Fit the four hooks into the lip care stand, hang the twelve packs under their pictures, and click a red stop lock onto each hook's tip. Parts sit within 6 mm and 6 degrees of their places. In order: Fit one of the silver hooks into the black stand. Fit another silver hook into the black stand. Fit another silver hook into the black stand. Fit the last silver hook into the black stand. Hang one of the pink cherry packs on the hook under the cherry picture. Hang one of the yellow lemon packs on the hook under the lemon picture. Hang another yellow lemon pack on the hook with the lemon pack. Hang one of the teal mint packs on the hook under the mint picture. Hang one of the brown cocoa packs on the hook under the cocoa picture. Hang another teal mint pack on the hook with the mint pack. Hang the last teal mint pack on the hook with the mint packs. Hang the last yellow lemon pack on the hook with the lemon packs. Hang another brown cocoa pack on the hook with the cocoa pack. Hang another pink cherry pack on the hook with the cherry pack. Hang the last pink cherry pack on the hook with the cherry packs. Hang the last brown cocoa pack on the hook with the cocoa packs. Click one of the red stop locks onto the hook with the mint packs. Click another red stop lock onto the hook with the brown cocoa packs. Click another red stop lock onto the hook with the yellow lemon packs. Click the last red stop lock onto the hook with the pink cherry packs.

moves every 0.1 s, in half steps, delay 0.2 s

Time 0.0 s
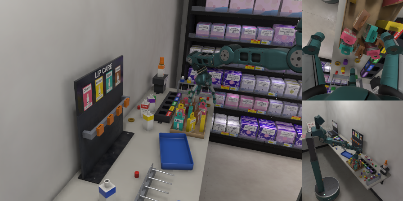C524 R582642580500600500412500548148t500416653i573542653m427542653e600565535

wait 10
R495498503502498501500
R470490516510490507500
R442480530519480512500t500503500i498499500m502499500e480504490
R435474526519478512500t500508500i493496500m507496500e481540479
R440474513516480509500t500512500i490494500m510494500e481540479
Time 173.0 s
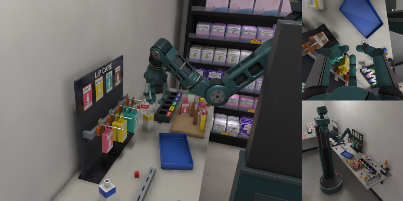C524 R516608489503600499525498403023t500480652i517510652m483510652e571588463

R591512564
R590514568500502500500
R587516571500502500500
R584516572500502500500
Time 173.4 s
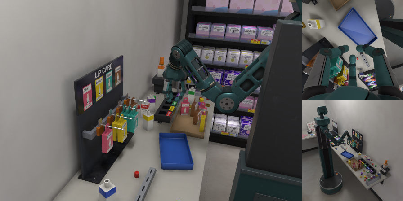C524 R533610501502600499525499403023t500480652i517510652m483510652e581595467

R582520574500502500500
R579522575502502501500
R579524575502502501500
R577526574502504501500
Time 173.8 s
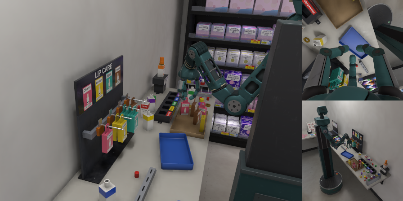C524 R553614518501600499524499403023t500480652i517510652m483510652e597601474

R572530571
R569534568502502501500
R563538561502502501500
R554540555
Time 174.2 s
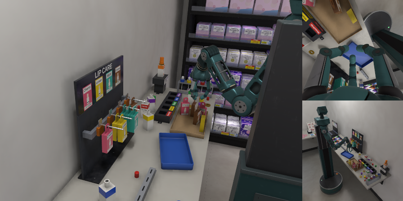C524 R569621533501600499522499402024t500480652i517510652m483510652e606603476

R543542543502502501500
R532544531
R518548516
R505550506500502500500
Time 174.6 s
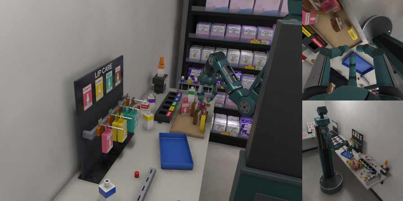C524 R579630543500600500521500402024t500480652i517510652m483510652e612604476

R500540500
R498526499
R500512500
hold
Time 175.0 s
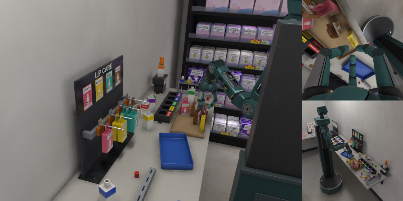C524 R580638544500600499520499402024t500480652i517510652m483510652e614605474

hold
hold
hold
R499514502
R499526502
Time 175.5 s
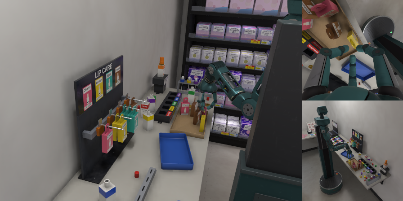C524 R580639544500600500520500402024t500480652i517510652m483510652e614605473

R500532500
R500528500502500501500
R500520500
R500510500
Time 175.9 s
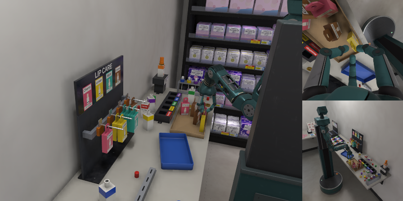C524 R580645544500600500520500402024t500480652i517510652m483510652e615606472

hold
hold
R500500500t500502500i498499500m502499500
Rt500504500i496498500m504498500
Rt500504500i496498500
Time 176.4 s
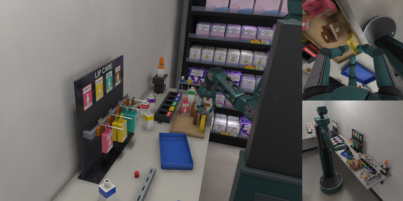C524 R580646544500600500520500402023t500481652i517510652m483510652e615606471

Rt500504500i496497500m504498500
Rt500504500i496497500m504498500
Rt500504500i496497500m504498500
Rt500504500i495497500m504498500
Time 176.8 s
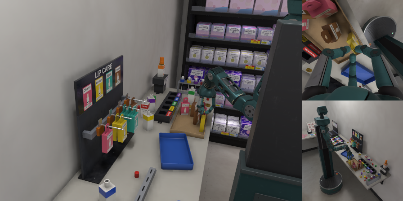C524 R580646544500600500520500402012t500486652i512507653m487507652e615606471

Rt500504500i495497500m504498500
Rt500499500i499500499m504498500
Ri500500499
Rt500504498i493496496m504498497
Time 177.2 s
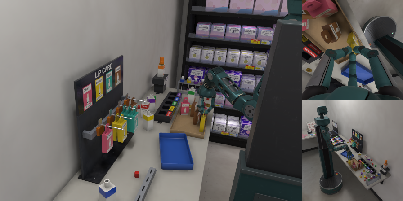C524 R580646544500600500520500402005t500489653i509505654m491505653e615606471

Rt500508497i489494495m507496495
Rt500510496i486492493m510494493
hold
hold
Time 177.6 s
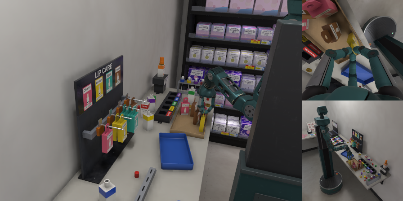C524 R580646544500600500520500402001t500492651i509505653m493504651e615606471

R500492500
R500482500
R500470500
R500456500
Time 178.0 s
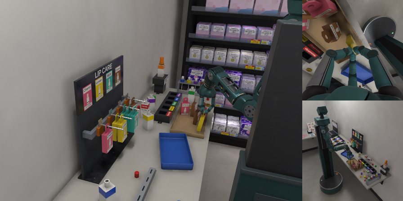C524 R580644544500600500520500402000t500492651i509505653m494504651e615606472

R500440500
R500426500
R500416500
R497412497
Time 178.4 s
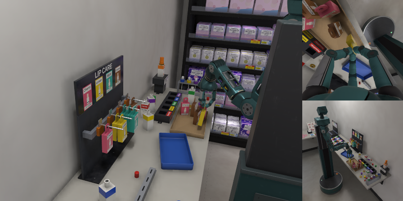C524 R580632544500600501520501402000t500492651i509505653m494504651e613605475

R484420485
R466432468498498499500
R448446450498496499500
R436456438500496500500
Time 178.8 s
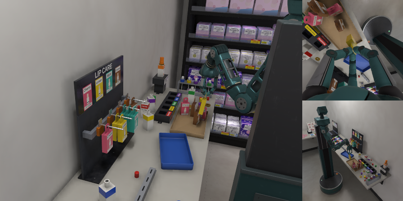C524 R577617542500600501520501402000t500492651i509505653m494504651e609602481

R428468429500496500500
R423476426500494500500
R421486423497494501500
R421492423497496501500
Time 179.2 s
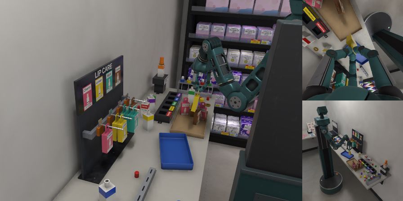C524 R561608526500600501524501403000t500492651i509505653m494504651e598600479

R422496421500496500500
R421500419502496501500
R421502419
R422504419499498502500
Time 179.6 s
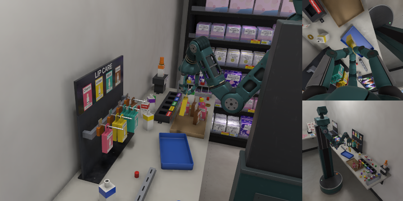C524 R546607512500600501527501404000t500492651i509505653m494504651e591598474

R424506420
R425506418500500500500
R425508418499500497500
R426510416499502497500
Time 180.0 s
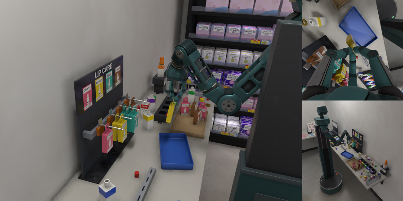C524 R527608492499600502528502404000t500492651i509505653m494504651e580595464

R427510417497502497500
R427512417497504495500
R430516422497504495500
R435520427497504495500
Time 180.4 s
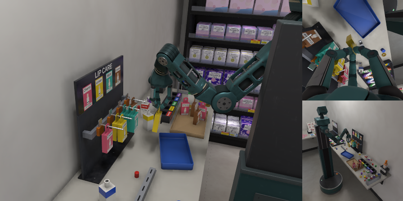C524 R511610474503600500526500403000t500492651i509505653m494504651e570588455

R441522442495502496500
R446522458497502497500
R453514481
R460504502
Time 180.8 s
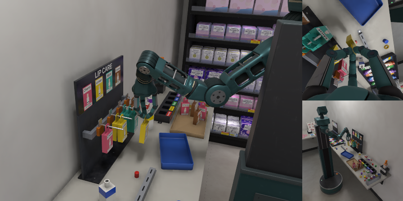C524 R498615461507600498524497403000t500492651i509505653m494504651e561579449

R472500510
R483498507
R492498504
hold
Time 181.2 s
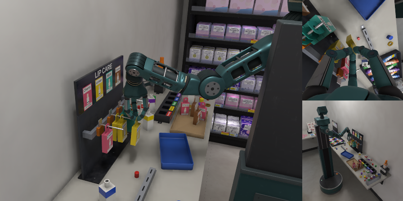C524 R492616462507600498523497403000t500492651i509505653m494504651e556573449

hold
hold
hold
R491502503498502493500
R482502509495504488500
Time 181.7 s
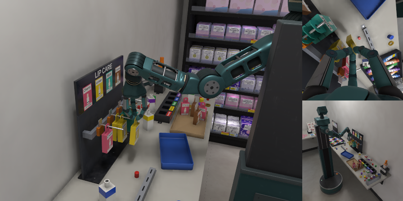C524 R491615462507600498523497403000t500492651i509505653m494504651e556572450

R481498509497504491500
R484498505
R486496504
R486494504
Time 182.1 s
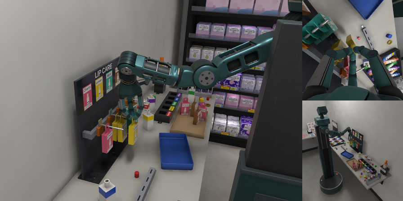C524 R488616464513599496521493402000t500492651i509505653m494504651e550563451

R479494508
R472498510
R472502508
R482502505e472414502
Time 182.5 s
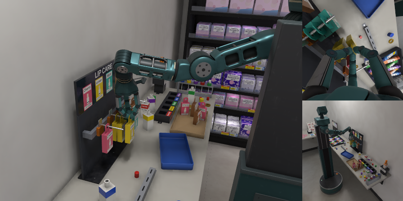C524 R484615465513599496521493402000t500492651i509505653m494504651e547558451

Re485444502
hold
hold
hold
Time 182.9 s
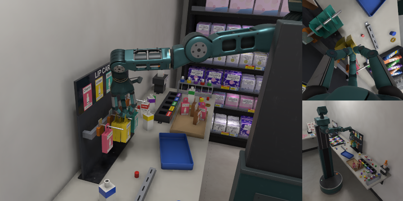C524 R481615466513599496521493402000t500492651i509505653m494504651e542541452

Rt500506497i488493492m508495495
Rt500502498i493496495m504498497
Rt500496500i500500498m497502500
Rt500493501i504502499m493504501
